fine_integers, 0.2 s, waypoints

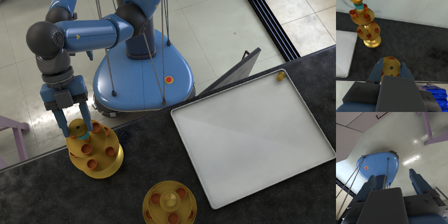R 240 -220 -1, 0 0 -100, 0 -100 0, 94. L 640 -126 314, 64 13 -76, 21 -98 1, 46. Base. Camera 910 74 1062, -37 3 -93, 8 100 0
24024,-22001,-77,-31416,0,8,9400,64026,-12592,31446,-28758,-3113,-10594,4622,0,0,0

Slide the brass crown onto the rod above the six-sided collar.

24004,-21989,-68,-31418,0,3,9400,64052,-12503,30113,-28758,-3111,-10602,3743,3,8,1
